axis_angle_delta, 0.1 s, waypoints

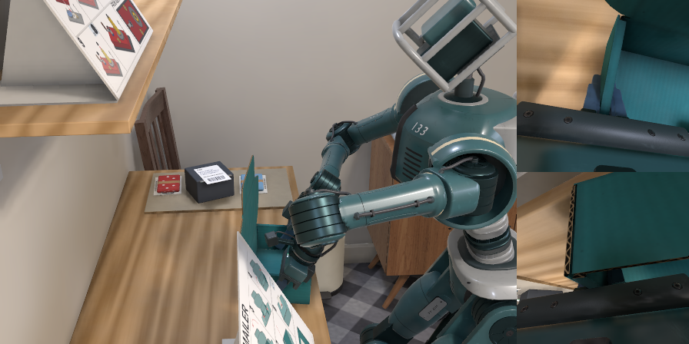R 421 -111 804, 53 -5 -84, 4 100 -4, 12. L 427 115 803, 53 0 -85, -3 -100 -1, 9. Base. Camera 325 1320 1670, 10 -90 -42, -100 -10 -2

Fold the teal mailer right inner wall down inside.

right rotation: -0.90 -0.08 -0.43 0.6; gripper: 1.0
left position: 0.0 0.1 -0.1; rotation: 0.28 -0.85 -0.44 0.5; gripper: 0.4
base: 0.0 0.0 0.0
